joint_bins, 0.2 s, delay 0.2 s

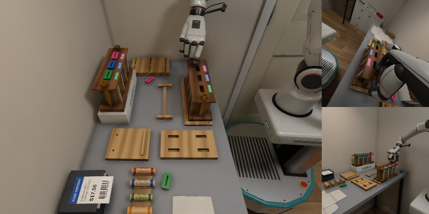R joints 29 17 93 3 106 -153, 529 -115 134, 1 3 -100, 12 99 4, 18, tips 24 39 155, 24 94 156, 9 62 105, -14 57 94, -31 55 84. Torso joints 377. Base. Camera 609 644 620, 9 -67 -73, -99 -10 -3

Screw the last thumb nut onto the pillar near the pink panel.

128 128 128 128 128 128 7 129 136 126 129 121 126 128 127 124 128 128 125 129 129 125 128 128 128 128
